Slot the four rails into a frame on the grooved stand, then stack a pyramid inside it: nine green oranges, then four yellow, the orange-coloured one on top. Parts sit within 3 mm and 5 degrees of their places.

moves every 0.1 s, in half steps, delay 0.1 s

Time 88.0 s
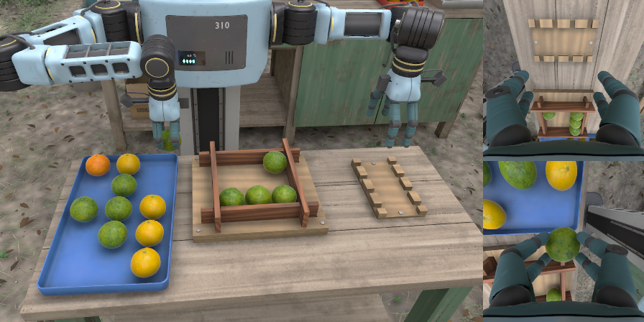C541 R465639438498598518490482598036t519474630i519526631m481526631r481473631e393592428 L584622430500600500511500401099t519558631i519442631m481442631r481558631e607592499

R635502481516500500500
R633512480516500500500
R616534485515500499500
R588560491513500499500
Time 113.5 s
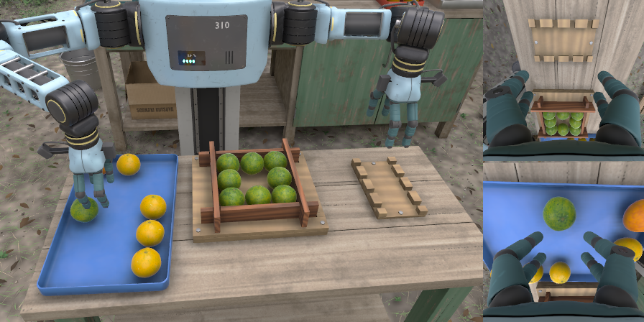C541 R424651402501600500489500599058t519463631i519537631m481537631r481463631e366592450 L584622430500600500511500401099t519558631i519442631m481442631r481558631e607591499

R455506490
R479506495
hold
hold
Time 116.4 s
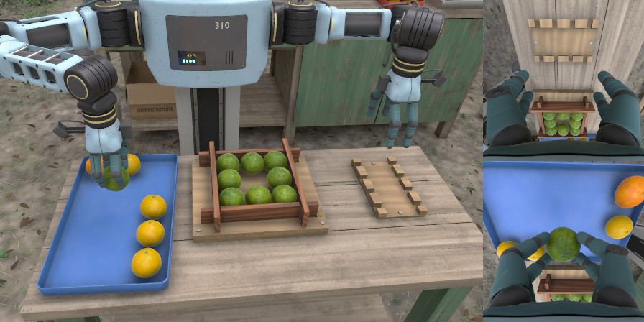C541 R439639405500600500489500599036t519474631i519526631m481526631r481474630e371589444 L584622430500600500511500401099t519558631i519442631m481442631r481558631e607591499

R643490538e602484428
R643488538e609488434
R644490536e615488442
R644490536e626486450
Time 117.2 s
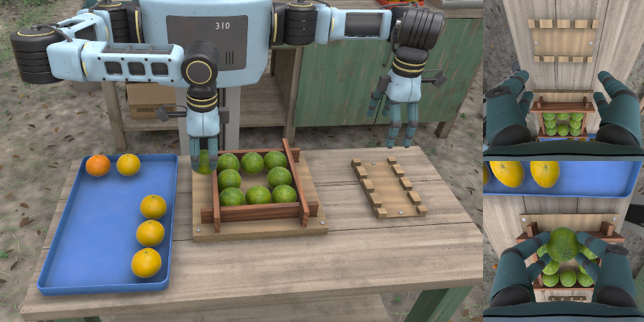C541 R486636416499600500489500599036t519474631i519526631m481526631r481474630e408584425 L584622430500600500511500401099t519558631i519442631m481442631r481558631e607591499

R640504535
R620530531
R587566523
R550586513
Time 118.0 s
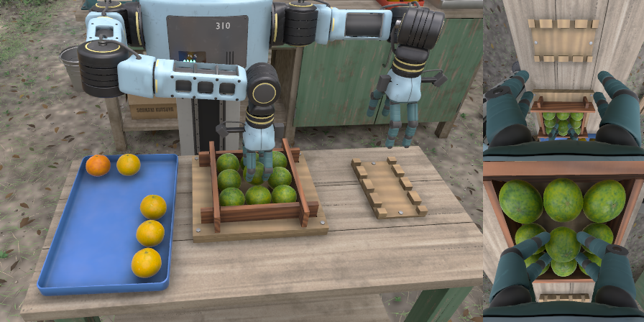C541 R512652422500600500489500599036t519474631i519526631m481526631r481474630e436590424 L584622430500600500511500401099t519558631i519442631m481442631r481558631e607591499

R498522502
hold
hold
hold
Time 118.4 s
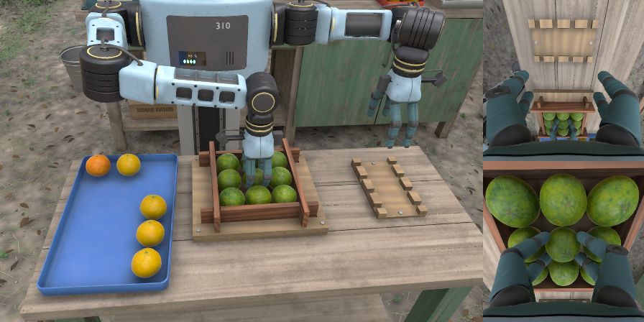C541 R512655422500600500489500599036t519474631i519526631m481526631r481474630e436592424 L584622430500600500511500401099t519558631i519442631m481442631r481558631e607591499

hold
R498496502t500504499i500494499m500494499r500506499
R498494502t500499500i500499500m500499500r500499500
R498490502t500498500i500502500m500502500r500498500
R498484502t500496500i500504500m500504500r500496500
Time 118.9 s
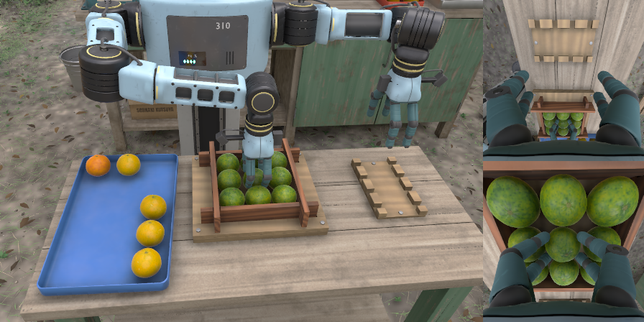C541 R512654422500600500489500599039t519473631i519527631m481527631r481472631e436591424 L584622430500600500511500401099t519558631i519442631m481442631r481558631e607591499

R494466501t500491500i500509500m500509500r500491500
R486448497i500509500m500509500
R456440488i500506500m500506500
R423444477i500503500m500503500
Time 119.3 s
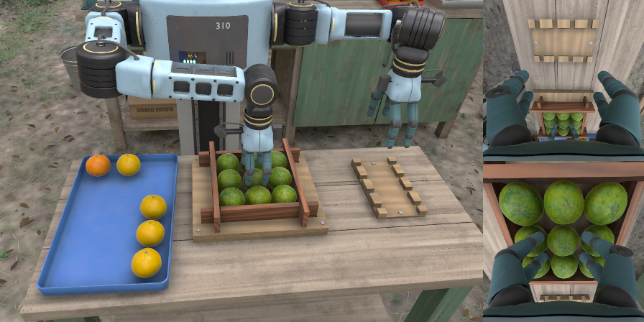C541 R511649422500600500489500599055t519464631i519535631m481535631r481465631e435589424 L584622430500600500511500401099t519558631i519442631m481442631r481558631e607591499

R390468468
R372494459
R364514458
R360524457
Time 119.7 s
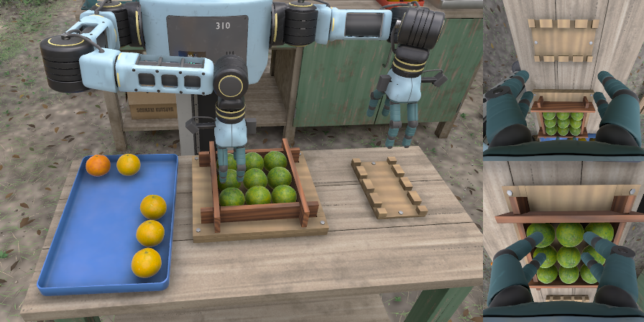C541 R495644416501600500489500599057t519463631i519537631m481537631r481463631e420586423 L584622430500600500511500401099t519558631i519442631m481442631r481558631e607591499

R360526457
R362528459
R364528460
R373526462
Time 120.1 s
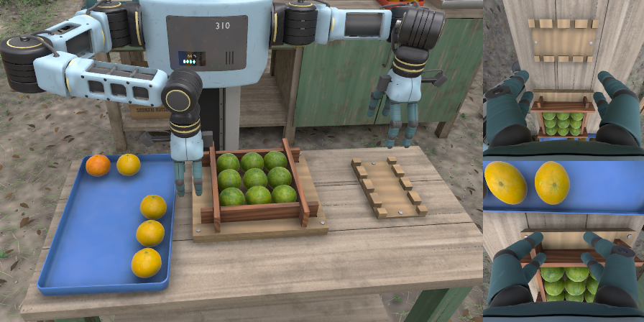C541 R470649408501600500489500599057t519463631i519537631m481537631r481463631e395590427 L584622430500600500511500401099t519558631i519442631m481442631r481558631e607592499

R396520469
R423516479
R454512488
R477510495
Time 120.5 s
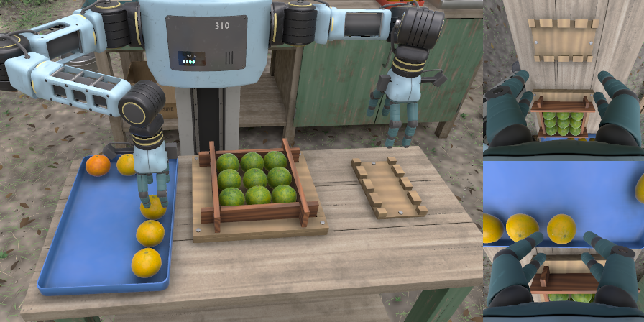C541 R457652404501600500489500599057t519463631i519537631m481537631r481463631e386591432 L584622430500600500511500401099t519558631i519442631m481442631r481558631e607592499

hold
hold
hold
hold
R498512502t500505500i500495500m500495500r500505500e502500498
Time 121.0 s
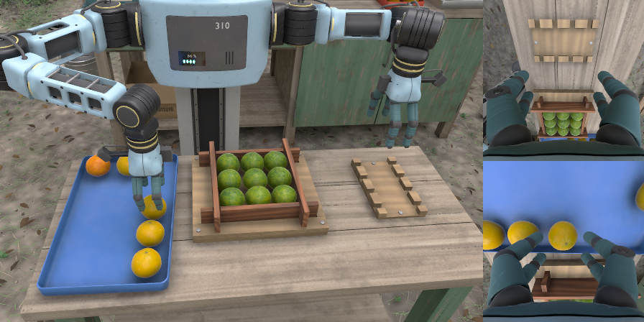C541 R455653403500600500489500599057t519463631i519537631m481537631r481463631e384592433 L584622430500600500511500401099t519558631i519442631m481442631r481558631e607592499

R496526499e502502498
R496538499t500505500i500495500m500495500r500505500
R496542499t500505500i500495500m500495500r500505500
R498534500t500505500i500495500m500495500r500505500
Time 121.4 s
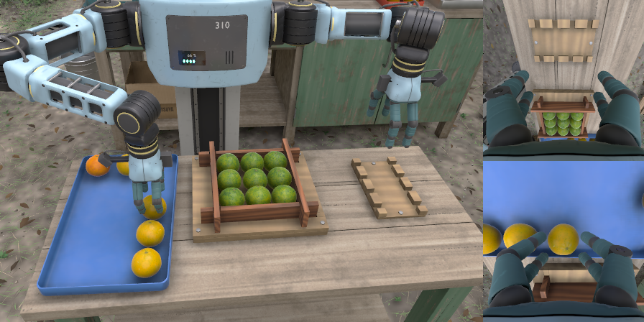C541 R455657403500600500489500599048t519468631i519532631m481532631r481468631e384592433 L584622430500600500511500401099t519558631i519442631m481442631r481558631e607591499

R498524502t500504500i500495500m500495500r500505500
Rt500504500i500495500m500495500r500505500
Rt500501500i500499500m500498500r500501500
Rt500503500i500494499m500493499r500506499
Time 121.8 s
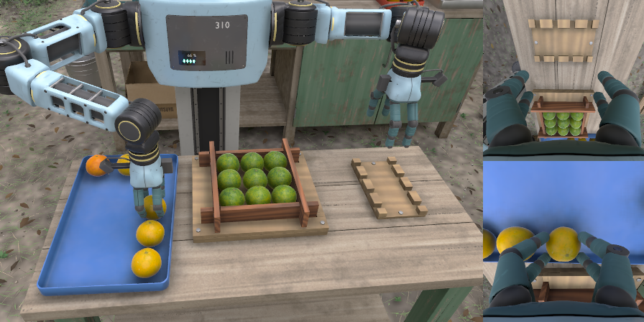C541 R454660403500600500489500599040t519472631i519528631m481529631r481471631e385594433 L584622430500600500511500401099t519558631i519442631m481442631r481558631e607591499

Rt500507498i500489497m500488497r500511497
Rt500508498i500486497m500486497r500513497
hold
R498492502i500488497
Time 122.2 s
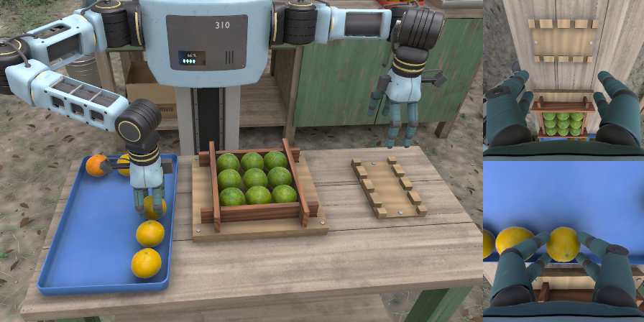C541 R454661403500600500489500599036t519474630i519526631m481527631r481473630e385594433 L584622430500600500511500401099t519558631i519442631m481442631r481558631e607591499

R498474502
R502444502
R505410503
R527396508
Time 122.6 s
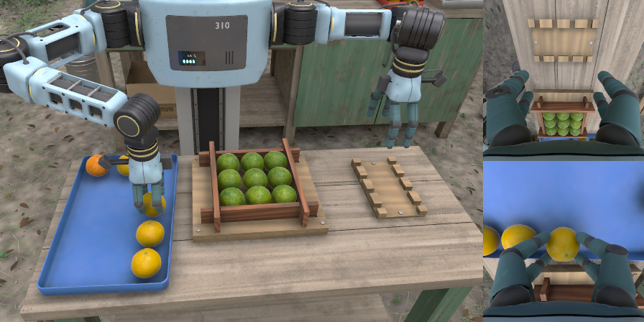C541 R455656403500600500489500599035t519474630i519525630m481526631r481473630e384593433 L584622430500600500511500401099t519558631i519442631m481442631r481558631e607591499

R558404515
R594428521
R618456524
R631476527
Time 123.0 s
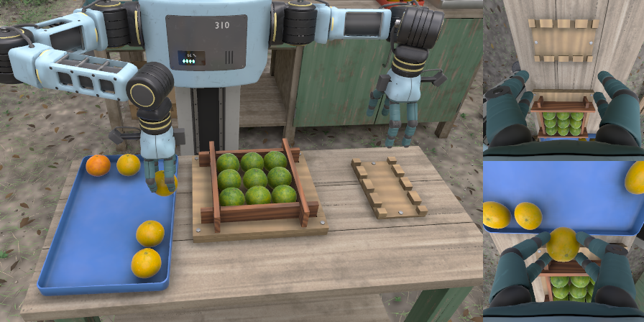C541 R464641405500600500489500599035t519474630i519525630m481526631r481473630e390587430 L584622430500600500511500401099t519558631i519442631m481442631r481558631e607591499

R635486530
R637490530e624486476
R637492530
R637492530
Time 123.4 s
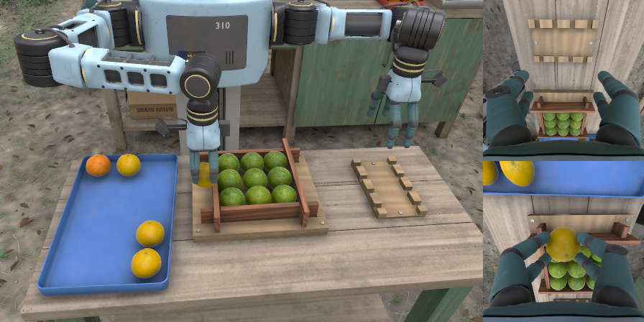C541 R486639409499600500489500599035t519474630i519525630m481526631r481473630e409585424 L584622430500600500511500401099t519558631i519442631m481442631r481558631e607591499

R639492531
R635494530
R627494528
R602504522
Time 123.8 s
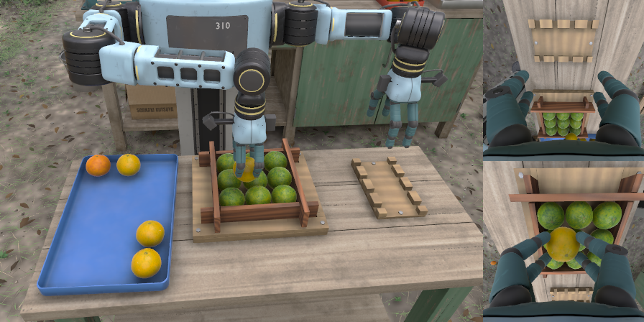C541 R511638414499600501489499599035t519474630i519525630m481526631r481473630e436583425 L584622430500600500511500401099t519558631i519442631m481442631r481558631e607591499

R566520517
R531534509
R510540502
R500534500
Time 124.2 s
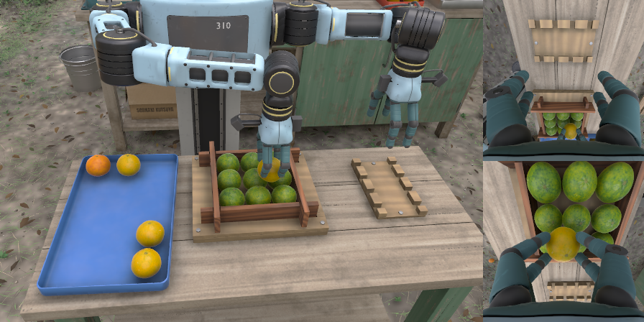C541 R520641416499600500489500599035t519474630i519525630m481526631r481473630e444585427 L584622430500600500511500401099t519558631i519442631m481442631r481558631e607591499

hold
hold
hold
hold
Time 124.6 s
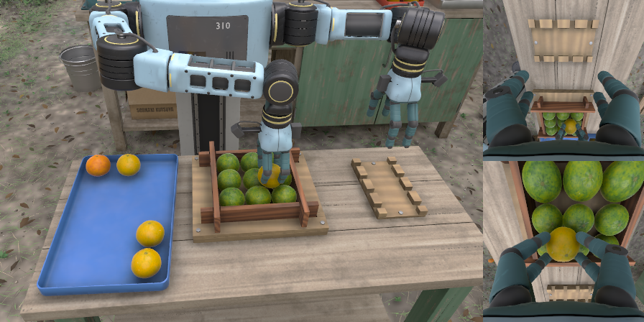C541 R520645416500600500489500599035t519474630i519525630m481526631r481473630e444587427 L584622430500600500511500401099t519558631i519442631m481442631r481558631e607591499

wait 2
Rt500505499i500493498m500491498r500509498
R498496502t500502500i500498500m500497500r500503500
R498490502t500499500i500501500m500501500r500499500
R496484501t500497500i500503500m500503500r500497500
R492466500t500495500i500505500m500505500r500495500
R480454496t500491500i500510500m500509500r500491500
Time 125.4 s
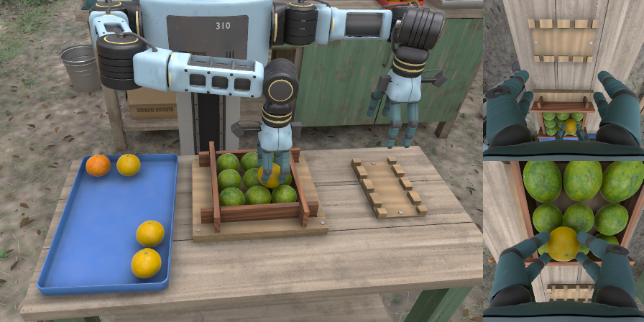C541 R520644415500600500489500599039t519472630i519527631m481528631r481471631e444586427 L584622430500600500511500401099t519558631i519442631m481442631r481558631e607591499

R451458481r500493500
R418474463
R390498449
R378516442t500499501
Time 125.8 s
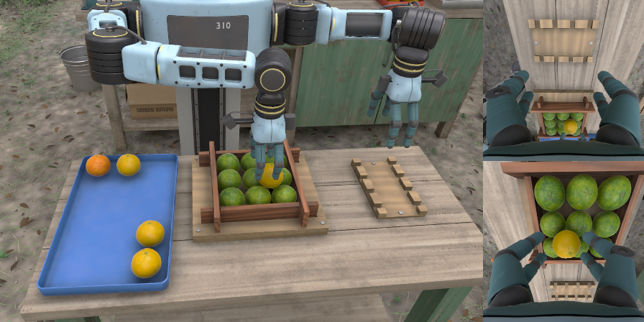C541 R514638413500600500489500599056t519464630i519536631m481536631r481464631e438584425 L584622430500600500511500401099t519558631i519442631m481442631r481558631e607591499

R374528441
R374534441
R373534443
R372534441
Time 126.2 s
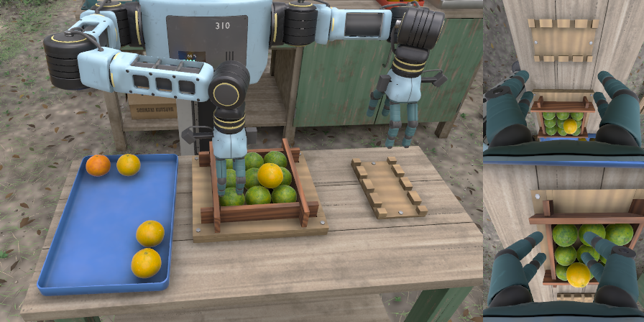C541 R495641403501600500489500599058t519463631i519537631m481537631r481463631e420585423 L584622430500600500511500401099t519558631i519442631m481442631r481558631e607591499

R371534443
R372534441
R377532444
R386530448
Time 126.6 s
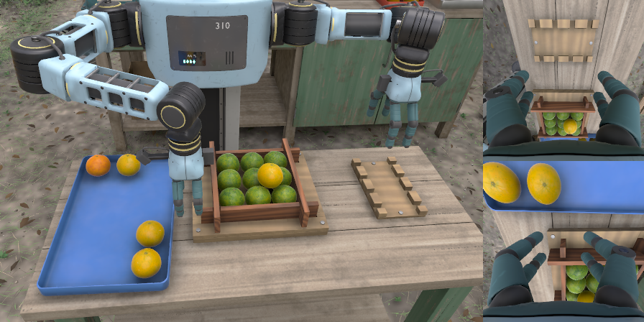C541 R474647393501600500489500599058t519463631i519537631m481537631r481463631e404588425 L584622430500600500511500401099t519558631i519442631m481442631r481558631e607591499

R409526459
R431518470
R459512483
R479510491
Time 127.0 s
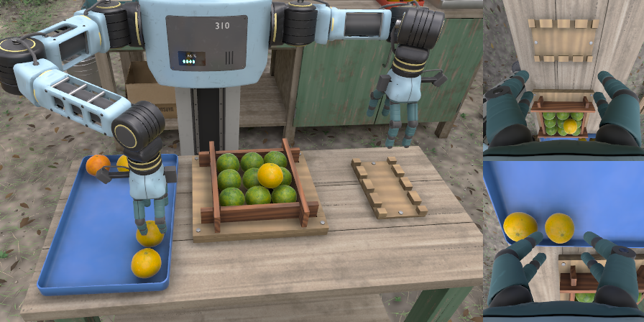C541 R458651386500600500489500599058t519463631i519537631m481537631r481463631e394591428 L584622430500600500511500401099t519558631i519442631m481442631r481558631e607591499

R492506498
hold
hold
hold
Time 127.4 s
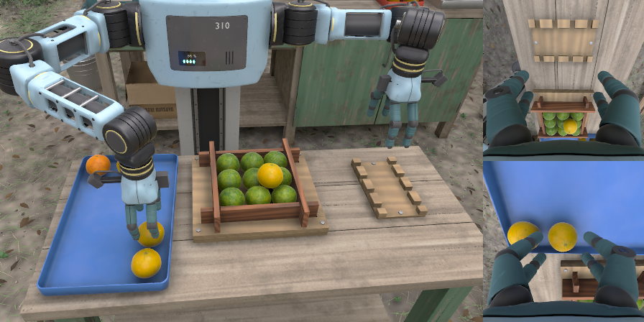C541 R456653385500600500489500599058t519463631i519537631m481537631r481463631e393592428 L584622430500600500511500401099t519558631i519442631m481442631r481558631e607591499

R500512500t500505500i500495501m500495500r500505501
R500526498
R500538498t500505500i500495500m500495500r500505500
R498542500t500505500i500495500m500495500r500505500
R498534502t500506500i500495500m500495500r500505500
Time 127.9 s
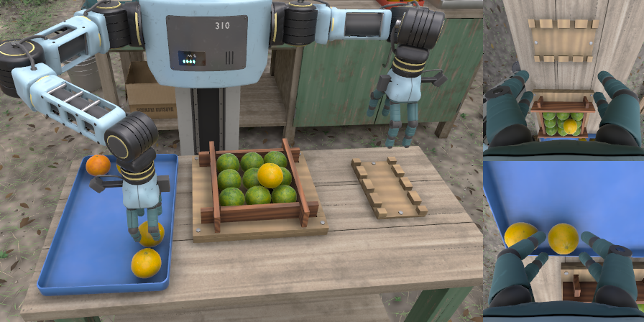C541 R456656384500600500489500599049t519468631i519533631m481533631r481468631e394593428 L584622430500600500511500401099t519558631i519442631m481442631r481558631e607591499

R498524502t500506500i500495500m500495500r500505500
R498512502t500506500i500495500m500495500r500505500
Rt500502500i500498500m500499500r500501500
Rt499504499i500493499m500493499r500506499
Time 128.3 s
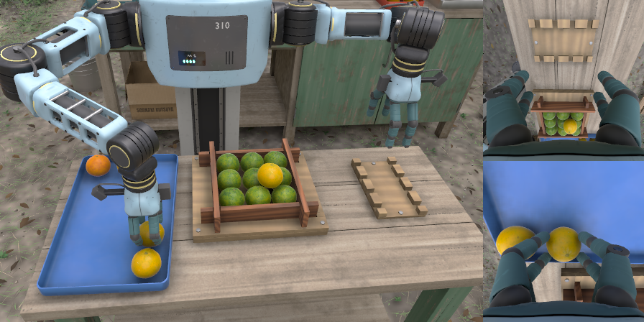C541 R456660384500600500489500599040t519473632i519529631m481529631r481472631e394595428 L584622430500600500511500401099t519558631i519442631m481442631r481558631e607591499

Rt499508498i500488497m500488497r500511497
Rt500509497i500485496m500485496r500514496
hold
R498492502r500512497
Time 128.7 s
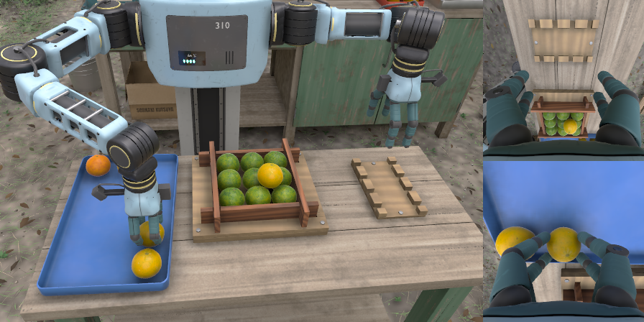C541 R456660384500600500489500599037t519474631i519528631m481528631r481474631e394595428 L584622430500600500511500401099t519558631i519442631m481442631r481558631e607591499

R498470502
R503438505
R510402510t500505499i500492498m500492498r500507498e504452501
R528384523i500491498m500491498r500508498e515446497
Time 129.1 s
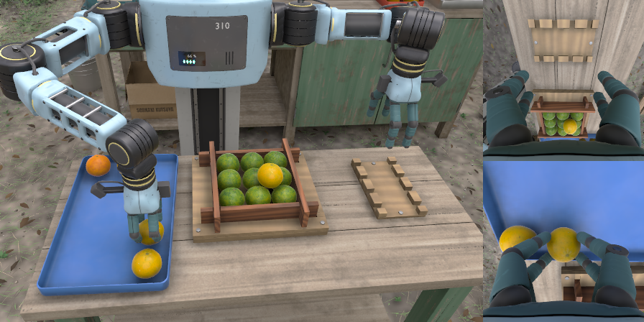C541 R456657384500600500489500599035t519475630i519527631m481527631r481474630e394594428 L584622430500600500511500401099t519558631i519442631m481442631r481558631e607592499

R555384537t499506499i500489498m500489498r500510498
R582406553t499507498i500488497m500488497r500511497
R604436566m500487497r500512497
R617460575t500508498i500488497
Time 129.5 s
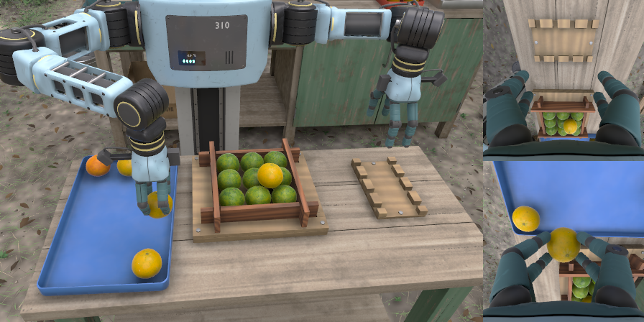C541 R466638390500600500489500599035t519475631i519526631m481527631r481474631e400584426 L584622430500600500511500401099t519558631i519442631m481442631r481558631e607591499

R624476579
R625480581
R625484583
R620496580
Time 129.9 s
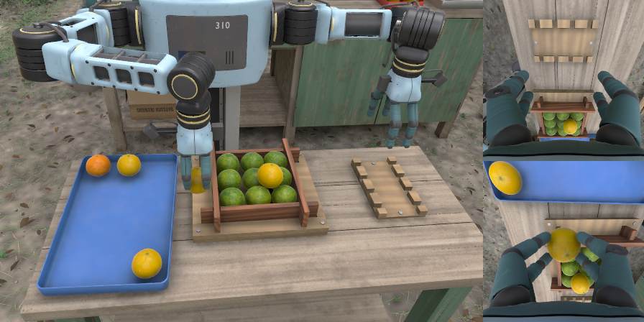C541 R483634400500600500489500599035t519475630i519526631m481527631r481474630e411582424 L584622430500600500511500401099t519558631i519442631m481442631r481558631e607591499

R611516574
R586536556
R553552536
R525554518
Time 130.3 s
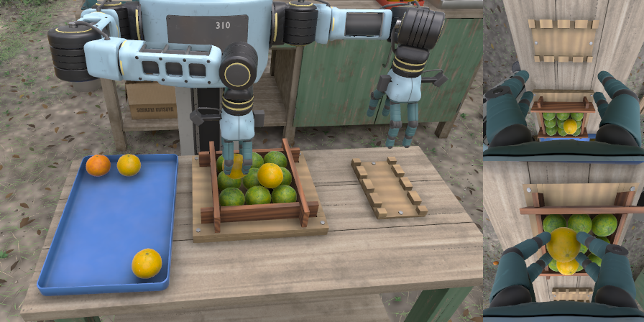C541 R503637413499600500489500599035t519475630i519526631m481527631r481474630e428583424 L584622430500600500511500401099t519558631i519442631m481442631r481558631e607591499

R507550508
R499538504
hold
hold
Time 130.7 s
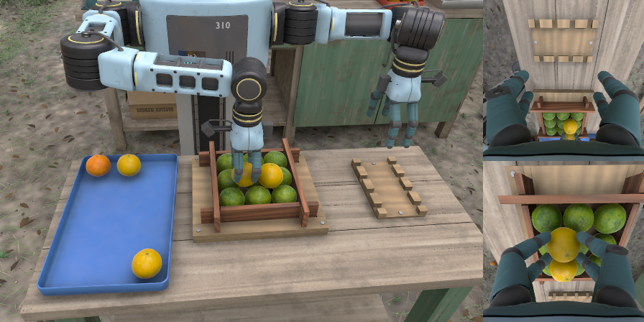C541 R505644414500600500489500599035t519475630i519526631m481527631r481474630e429586423 L584622430500600500511500401099t519558631i519442631m481442631r481558631e607591499

R498502502
hold
hold
R498498502t500506499i500491498m500490498r500509498
R498494502t500502499i500497499m500497499r500503499
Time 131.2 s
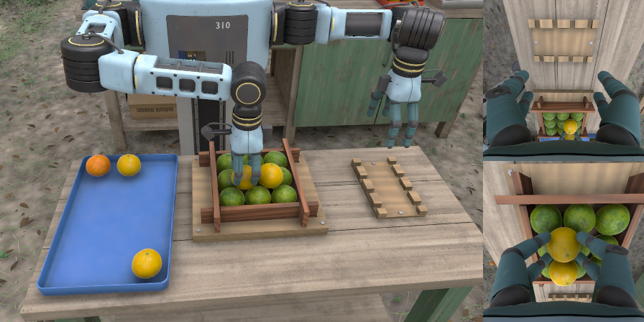C541 R505645414500600500489500599035t519475630i519526631m481527631r481474631e429586423 L584622430500600500511500401099t519558631i519442631m481442631r481558631e607591499

R498490502t500499500i500501500m500501500r500499500
R498484502t500497500i500503500m500503500r500497500
R492466498t500495500i500505500m500505500r500495500
R484450488t500489500i500510500m500510500r500490500
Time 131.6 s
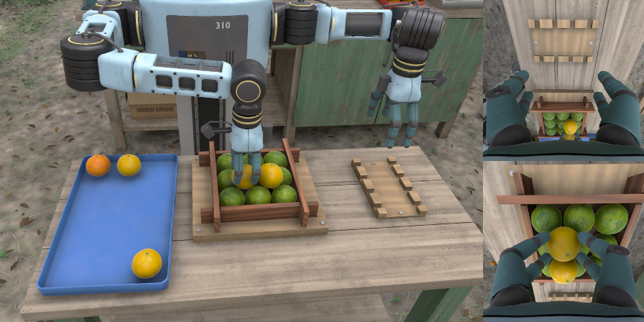C541 R505644414500600500489500599040t519473631i519529631m481529631r481472631e429586423 L584622430500600500511500401099t519558631i519442631m481442631r481558631e607591499

R461450465t500491500i500508500m500507500r500492500
R436462439i500505500
R412484415
R400502404
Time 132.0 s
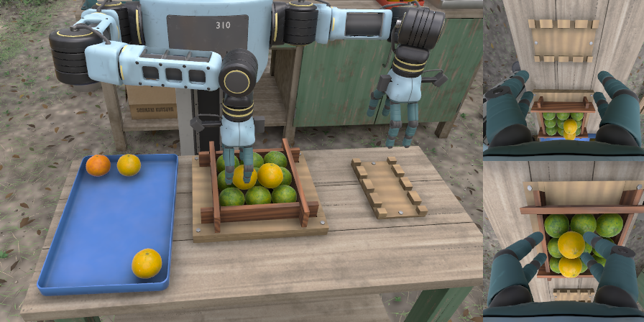C541 R499637408500600500489500599057t519463631i519537631m481536631r481464631e425583423 L584622430500600500511500401099t519558631i519442631m481442631r481558631e607591499

R395512399
R395516401
R395518399
R395518399
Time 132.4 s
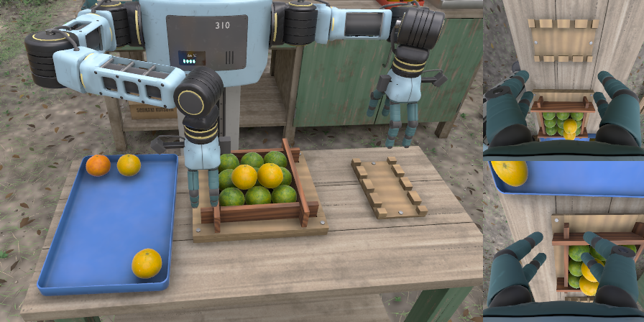C541 R483638391500600501489499599058t519463630i519537631m481536631r481464631e414585423 L584622430500600500511500401099t519558631i519442631m481442631r481558631e607591499

R395518399
R397520401
R405534409
R419548423
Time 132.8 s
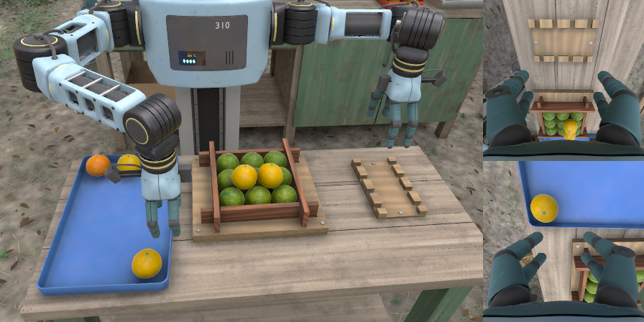C541 R464642373501600501489499599058t519463630i519537631m481536631r481464631e407588424 L584622430500600500511500401099t519558631i519442631m481442631r481558631e607591499

R444558449
R467556472
R486540489
R494524499
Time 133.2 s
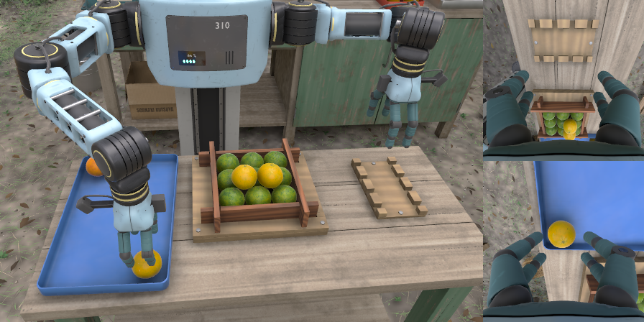C541 R457650366500600501489499599058t519463630i519537631m481536631r481464631e407591424 L584622430500600500511500401099t519558631i519442631m481442631r481558631e607591499

hold
R500504502
R500502502
hold
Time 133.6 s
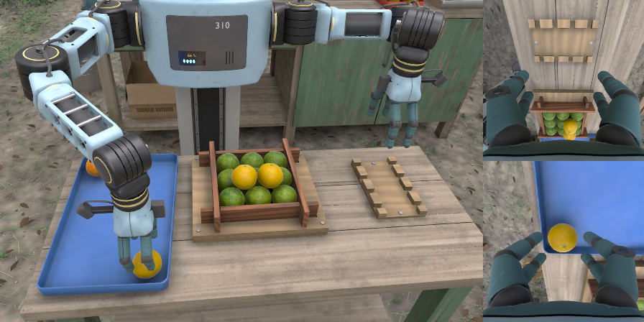C541 R457652366500600500489500599058t519463630i519537631m481536631r481464631e407593424 L584622430500600500511500401099t519558631i519442631m481442631r481558631e607591499

hold
hold
R502512502t500505500i500495500m500495500r500505500
R504526501
R504538501t500505500i500495500m500495500
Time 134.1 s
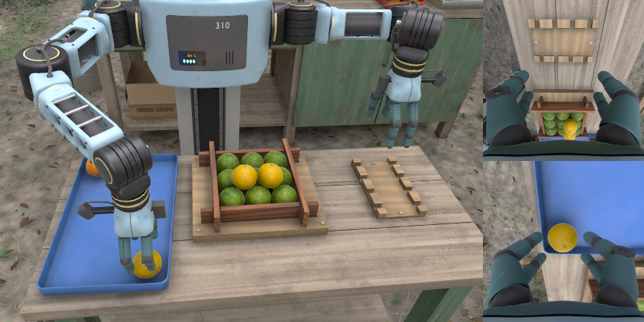C541 R457653366500600500489500599056t519464631i519536631m481536631r481464631e407593424 L584622430500600500511500401099t519558631i519442631m481442631r481558631e607591499

R502540500t500505500i500495500m500495500r500505500
R500534500t500505500i500495500m500495500r500505500
R498524502i500495500m500495500
Rt500504500i500495500m500495500r500504500
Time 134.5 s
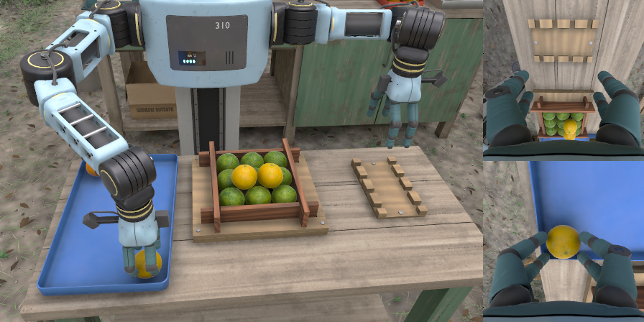C541 R458659366500600500489500599043t519471631i519530631m481530631r481470631e408596423 L584622430500600500511500401099t519558631i519442631m481442631r481558631e607591499

Rt500499500i500499500m500499500r500500501
Rt500503500i500495499m500495499r500505499
Rt500506499i500490498m500490498r500510498
Rt500509498i500487497m500487497r500514497
